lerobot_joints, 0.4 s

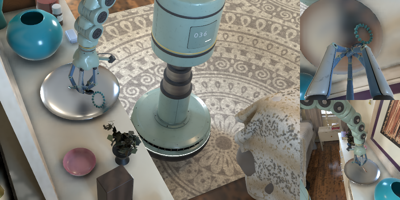R joints 54 20 16 17 -22 14 9, 200 -539 39, 2 -12 -99, 24 -96 13, 0, tips 0 -3 189, -11 4 178, 2 3 190, -5 7 192, -8 -3 192. Torso joints 224. Camera 1287 -854 1275, -58 32 -75, 42 90 6
{"j1.pos": 54.2, "j2.pos": 20.1, "j3.pos": 15.8, "j4.pos": 17.3, "j5.pos": -22.3, "j6.pos": 13.8, "j7.pos": 8.6, "grip.pos": 0, "thumb_x.pos": 0.0, "thumb_y.pos": -3.0, "thumb_z.pos": 189.3, "index_x.pos": -10.8, "index_y.pos": 3.5, "index_z.pos": 178.3, "middle_x.pos": 2.1, "middle_y.pos": 2.9, "middle_z.pos": 189.6, "ring_x.pos": -5.2, "ring_y.pos": 7.1, "ring_z.pos": 192.2, "little_x.pos": -8.4, "little_y.pos": -2.7, "little_z.pos": 191.9, "t1.pos": 224.4}

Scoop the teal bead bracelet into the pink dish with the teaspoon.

{"j1.pos": 53.9, "j2.pos": 19.9, "j3.pos": 15.6, "j4.pos": 17.5, "j5.pos": -22.3, "j6.pos": 13.8, "j7.pos": 9.5, "grip.pos": 0, "thumb_x.pos": 0.0, "thumb_y.pos": -0.6, "thumb_z.pos": 188.3, "index_x.pos": -1.3, "index_y.pos": 0.5, "index_z.pos": 184.8, "middle_x.pos": -0.5, "middle_y.pos": -0.5, "middle_z.pos": 188.1, "ring_x.pos": -1.2, "ring_y.pos": 1.1, "ring_z.pos": 189.1, "little_x.pos": -1.4, "little_y.pos": -0.2, "little_z.pos": 189.8, "t1.pos": 224.4}
